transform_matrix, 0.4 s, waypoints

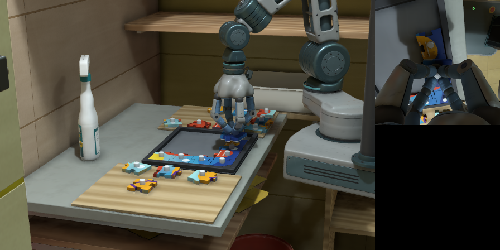R 355 78 77, 0 0 -100, -75 66 0, 10, tips 0 -15 154, 14 0 154, 0 14 154, -14 0 154. Base. Camera -466 1528 614, 53 -79 -30, -83 -55 -2
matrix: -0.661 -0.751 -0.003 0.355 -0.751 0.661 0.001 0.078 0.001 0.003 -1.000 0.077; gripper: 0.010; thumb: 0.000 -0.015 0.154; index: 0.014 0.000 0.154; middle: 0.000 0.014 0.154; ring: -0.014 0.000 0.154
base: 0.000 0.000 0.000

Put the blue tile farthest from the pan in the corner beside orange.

matrix: -0.506 -0.862 -0.002 0.385 -0.862 0.506 -0.008 -0.017 0.008 -0.002 -1.000 0.071; gripper: 0.000; thumb: 0.000 -0.013 0.154; index: 0.009 0.000 0.152; middle: 0.000 0.009 0.152; ring: -0.010 0.000 0.152
base: 0.000 0.000 0.001
